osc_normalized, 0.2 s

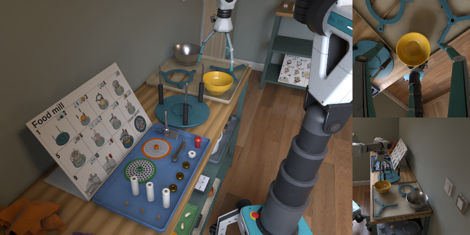R 224 -488 176, 0 0 -100, -98 18 0, 175, tips 0 -95 200, 82 47 200, -82 47 200. Base. Camera 574 624 717, -11 -79 -61, -99 13 1

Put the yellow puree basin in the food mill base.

[-0.014, -0.019, -0.154, 0.000, 0.000, 0.000, -1.00, 0.000, 0.000, 0.000, 0.000, 0.000, 0.000, 0.000, 0.000, 0.000, 0.000, 0.000, 0.000]
